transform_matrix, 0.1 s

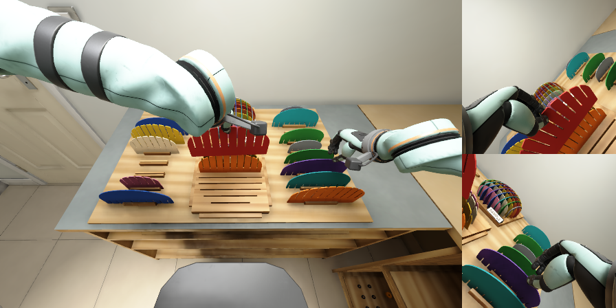R 420 -282 1010, 12 0 -99, 99 0 12, 10, tips 12 27 105, 18 50 105, 3 49 105. L 424 7 1101, 13 -5 -99, -98 10 -14, 0, tips 15 -36 102, 18 -46 103, 5 -44 102. Base. Head 0 45. Camera 136 -2 1369, 62 0 -78, 0 -100 0
right matrix: -0.005 0.993 0.116 0.420 1.000 0.004 0.005 -0.282 0.004 0.116 -0.993 1.010; gripper: 0.010; thumb: 0.012 0.027 0.105; index: 0.018 0.050 0.105; middle: 0.003 0.049 0.105
left matrix: -0.110 -0.985 0.134 0.424 -0.993 0.104 -0.054 0.007 0.040 -0.139 -0.989 1.101; gripper: 0.000; thumb: 0.015 -0.036 0.102; index: 0.018 -0.046 0.103; middle: 0.005 -0.044 0.102
base: 0.000 0.000 0.000
head: 0.001 0.777

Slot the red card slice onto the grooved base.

right matrix: -0.004 0.993 0.117 0.420 1.000 0.004 0.004 -0.282 0.004 0.117 -0.993 1.010; thumb: 0.012 0.027 0.104
left matrix: -0.112 -0.984 0.136 0.424 -0.993 0.105 -0.059 0.000 0.044 -0.141 -0.989 1.101; thumb: 0.016 -0.048 0.096; index: 0.017 -0.037 0.099; middle: 0.004 -0.039 0.099
head: -0.001 0.776
